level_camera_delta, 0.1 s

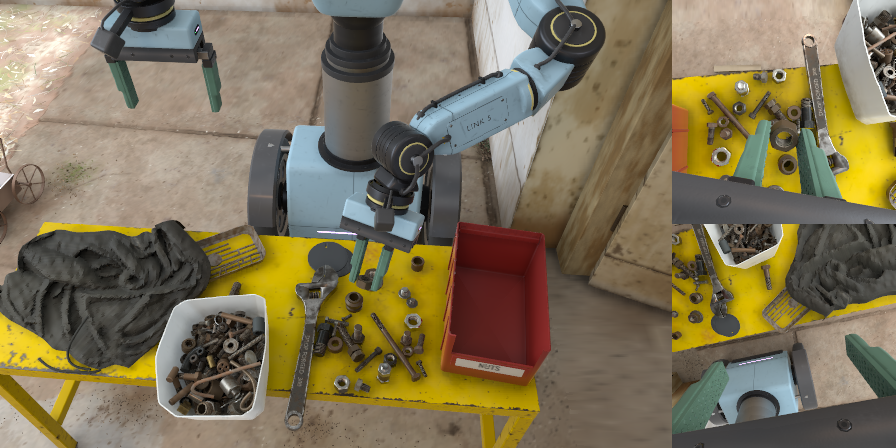R -235 450 637, 0 100 0, -100 0 9, 110. L 35 688 501, -24 88 -41, -90 -4 43, 26. Camera 853, -1 75 67, 100 2 0

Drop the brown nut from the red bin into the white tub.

R500500500 L444502497489507504474
